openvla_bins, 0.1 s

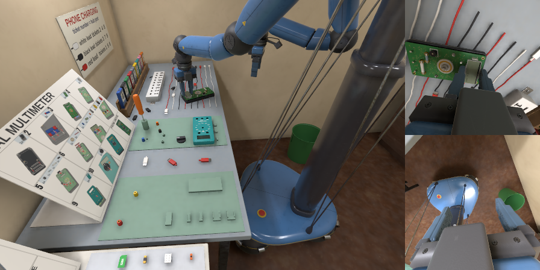R 271 -330 1000, 4 76 65, 36 -62 70, 94. L -77 -215 981, 4 76 65, -91 30 -29, 31. Base. Camera 509, -4 -76 -65

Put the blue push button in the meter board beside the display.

128 128 128 128 128 128 254 129 128 120 128 133 132 60 128 128 128
